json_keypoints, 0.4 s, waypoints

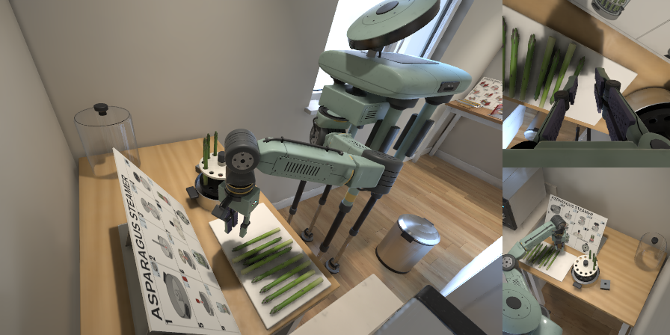R 718 208 935, -6 0 -100, 48 -88 -3, 26. Base. Camera 925 543 1423, -45 -67 -59, -87 47 12
{"arm": {"points": [725.2, 208.3, 1055.2, 707.1, 228.4, 936.0, 729.1, 187.8, 934.8]}, "base": [0.0, 0.0, 0.000]}

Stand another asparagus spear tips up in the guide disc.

{"arm": {"points": [720.7, 217.2, 1020.6, 711.5, 239.8, 900.8, 714.8, 193.7, 900.8]}, "base": [0.1, 0.0, 0.000]}
